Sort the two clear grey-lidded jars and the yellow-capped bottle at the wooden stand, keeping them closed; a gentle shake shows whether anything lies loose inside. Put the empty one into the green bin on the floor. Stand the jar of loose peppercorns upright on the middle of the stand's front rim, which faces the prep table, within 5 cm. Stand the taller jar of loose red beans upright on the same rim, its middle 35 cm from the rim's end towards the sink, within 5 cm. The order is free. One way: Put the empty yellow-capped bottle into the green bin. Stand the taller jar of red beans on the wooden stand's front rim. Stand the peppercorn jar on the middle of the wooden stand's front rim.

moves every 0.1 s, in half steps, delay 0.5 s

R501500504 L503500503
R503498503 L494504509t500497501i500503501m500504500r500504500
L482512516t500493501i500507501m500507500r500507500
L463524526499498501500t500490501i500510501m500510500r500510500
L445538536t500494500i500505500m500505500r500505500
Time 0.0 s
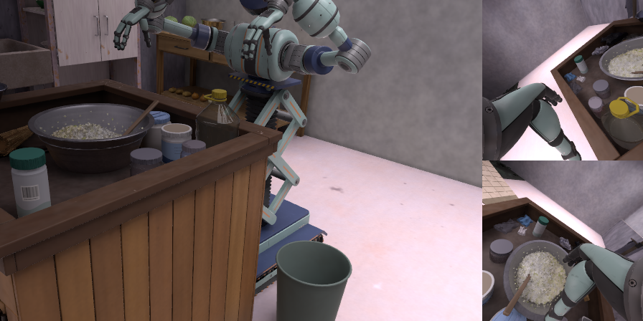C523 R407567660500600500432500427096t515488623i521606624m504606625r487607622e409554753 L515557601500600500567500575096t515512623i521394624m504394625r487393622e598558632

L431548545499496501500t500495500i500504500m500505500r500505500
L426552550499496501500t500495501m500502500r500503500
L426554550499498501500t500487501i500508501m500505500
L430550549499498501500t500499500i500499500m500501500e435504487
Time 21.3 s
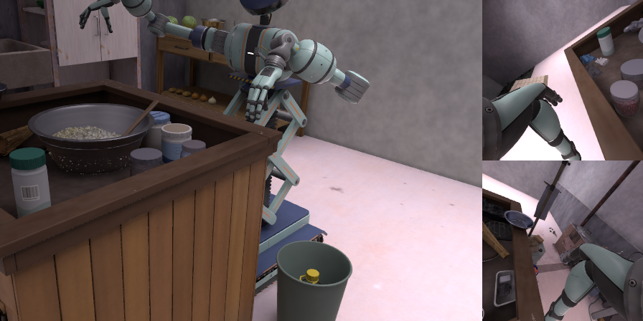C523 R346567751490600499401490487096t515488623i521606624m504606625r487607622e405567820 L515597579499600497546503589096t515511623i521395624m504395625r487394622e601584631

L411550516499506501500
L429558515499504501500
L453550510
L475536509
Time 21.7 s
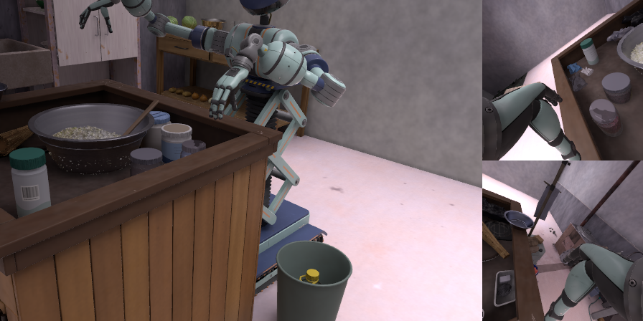C523 R346567751490600499401490487096t515488623i521606624m504606625r487607622e405567820 L489600583499600498554503584096t515511623i521395624m504395625r487394622e580586626

L492516506
L500504503
hold
hold
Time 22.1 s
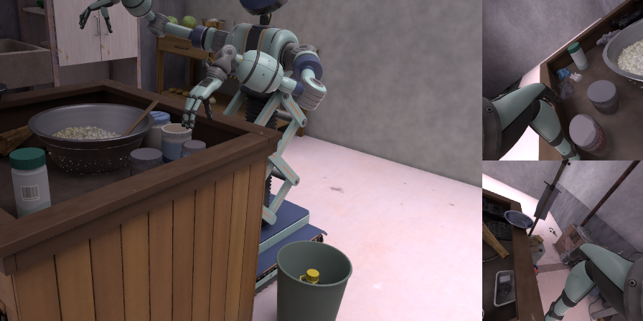C523 R346567751490600499401490487096t515488623i521606624m504606625r487607622e405567820 L470611586499600497558503581096t515511623i521395624m504395625r487394622e564590626

hold
hold
L501496504
hold
L501496504
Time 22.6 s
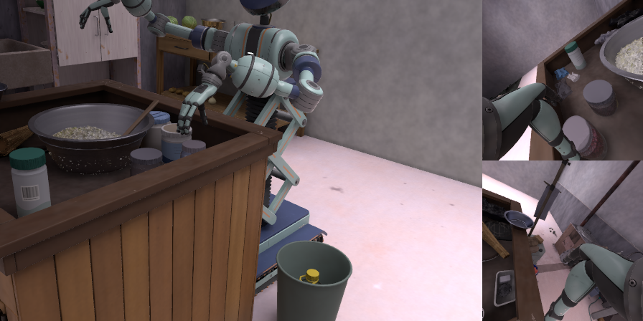C523 R346567751490600499401490487096t515488623i521606624m504606625r487607622e405567820 L468614586498600497558503581096t515511623i521395624m504395625r487394622e562593626

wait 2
L503508503t500499500i500505501m500502500r500502500
L503522503t500496501i500506501m500505500r500505500
L503538503t500495501
L501548504t500494501m500501500r500503500
L503548506t500489502i500504501m500501500
L504542504t499500500i500499500
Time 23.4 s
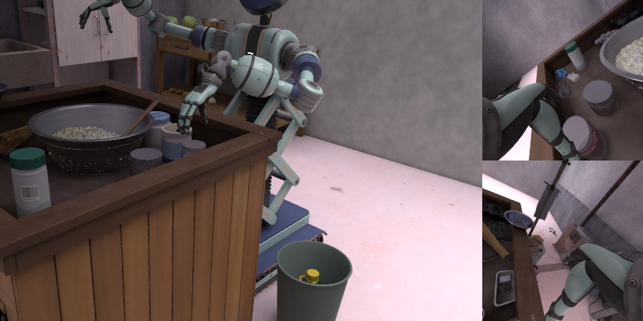C523 R346567751490600499401490487096t515488623i521606624m504606625r487607622e405567820 L468614587498600497558503581096t515511623i521395624m504395625r487394622e562593626

L503532503t500503500i500499500
L501524504t500505499
L501514504
hold
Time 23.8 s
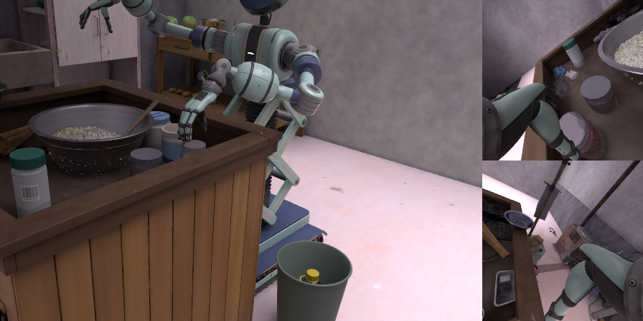C523 R346567751490600499401490487096t515488623i521606624m504606625r487607622e405567820 L468623587499600497558503581090t515505625i521401625m504399625r487399622e563598627

hold
hold
Lt500497500i500502500m500504500r500503500
Lt500495500i500504500m500505500r500505500
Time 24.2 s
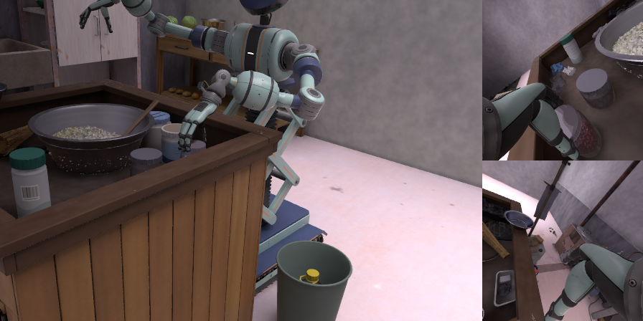C523 R346567751490600499401490487096t515488623i521606624m504606625r487607622e405567820 L468630587498600497558503581090t515506625i521401626m504400625r487400622e564600628

Lm500505500r500505500
Lt500496500i500503500m500505500r500505500
Lt500496500i500504500m500505500r500505500
Lt500496500m500505500r500505500
Lt500496500i500503500m499500500r500505500
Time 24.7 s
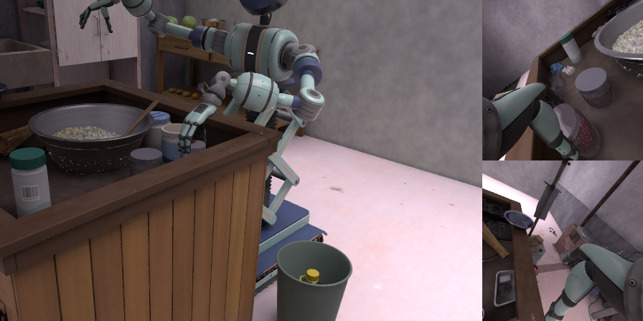C523 R346567751490600499401490487096t515488623i521606624m504606625r487607622e405567820 L468630587498600497558503581085t515503625i521403626m504403625r487402622e564601628

Lt500496500i500503500r500505500
Lt500496500i500503500m500499500r500505500
Lt500496500i500503500r500505500
Lt500496500i500499500r500505500
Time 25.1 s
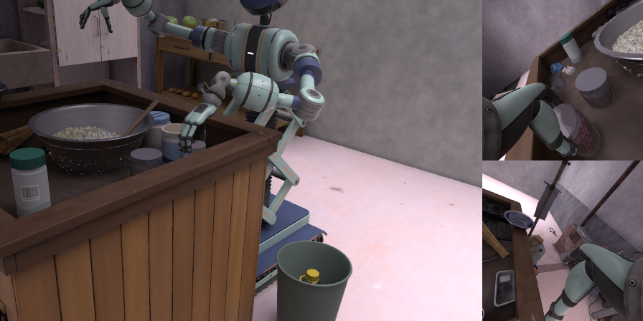C523 R346567751490600499401490487096t515488623i521606624m504606625r487607622e405567820 L468630587498600497558503581076t515499625i521407626m504408625r487408622e564600628

Lt500486500i500507500m500504500r500501500
Lt501470496i499516499m500509499r500499500
Lt503458491i499524498m500513499r500501500
L501490501r501505500
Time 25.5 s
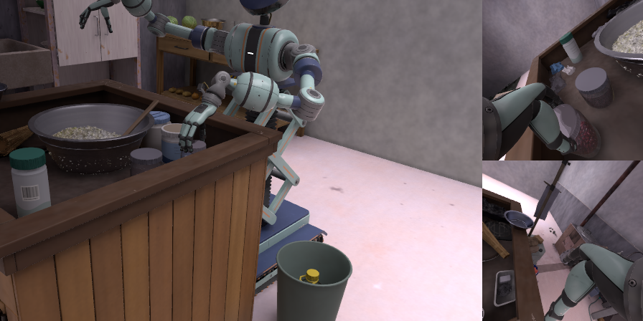C523 R346567751490600499401490487096t515488623i521606624m504606625r487607622e405567820 L468630587498600497558503581071t515495624i521410626m504407625r487414622e564600628

L501476501t503458489i499526497m500516498r501508500
L500456503e479476496
L501434504
L503416503t501458489m501515498r501507499
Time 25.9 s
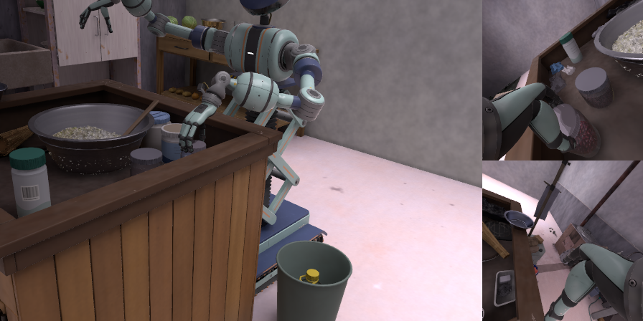C523 R346567751490600499401490487096t515488623i521606624m504606625r487607622e405567820 L468630587499600497558503581066t515491625i521411625m504409625r487414622e564601628

L501404504
L500398503
L501396501
L503396503t499458489
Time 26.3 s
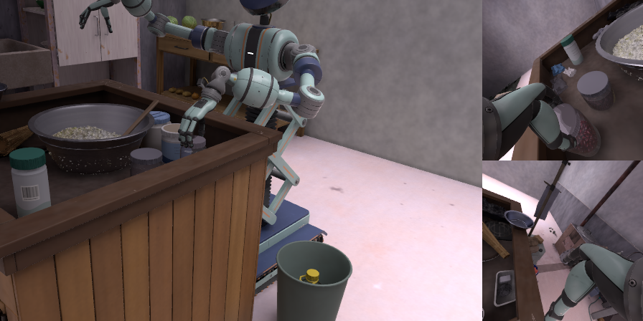C523 R346567751490600499401490487096t515488623i521606624m504606625r487607622e405567820 L468622587498600497558503581065t517491625i521411625m503410625r487416622e564596627

L501398504
L503402503
L503408503e462446507
L503424503e465450507
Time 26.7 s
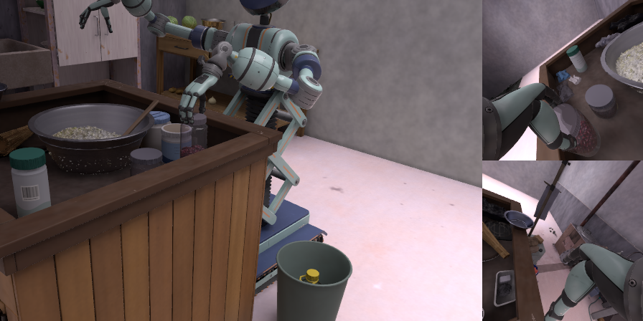C523 R346567751490600499401490487096t515488623i521606624m504606625r487607622e405567820 L468604587498600497558503581065t517491625i521412625m504410625r487416622e561589626

L501446504
L501488504
L503542503
L503538500
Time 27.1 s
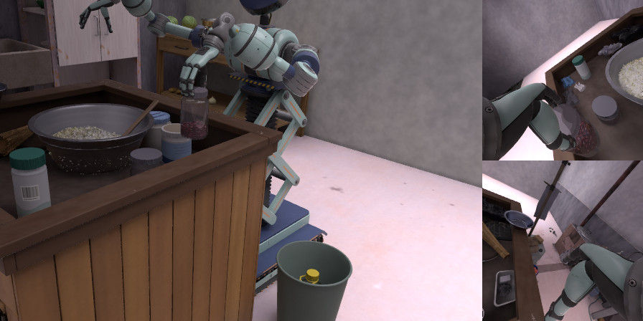C523 R346567751490600499401490487096t515488623i521606624m504606625r487607622e405567820 L468581587498600498558503581065t516491624i521412625m504410625r487416621e554575626

L503478500
L501462504
L502514510
L503532506
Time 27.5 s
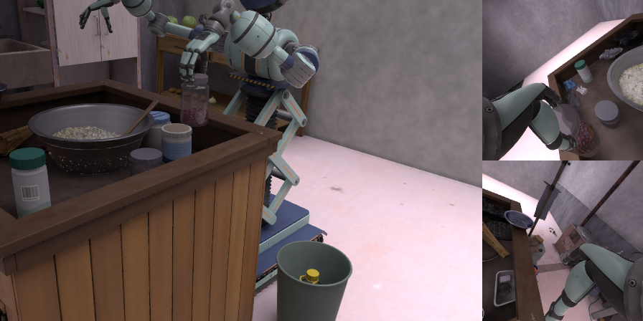C523 R346567752490600499401490487096t515488623i521606624m504606625r487607622e405566821 L468576588498600497558503581065t516491624i521412625m504410625r487416621e553572626

L504478499
L503442500
L501460507
hold
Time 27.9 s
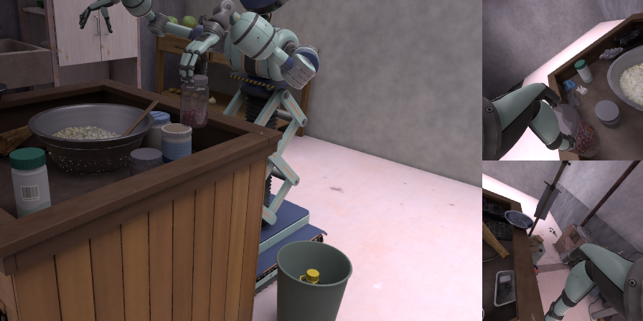C523 R346567751490600499401490487096t515488623i521606624m504606625r487607622e405566821 L468577588498600497558503581065t516491624i521412625m504410625r487416621e553572626

hold
hold
hold
hold
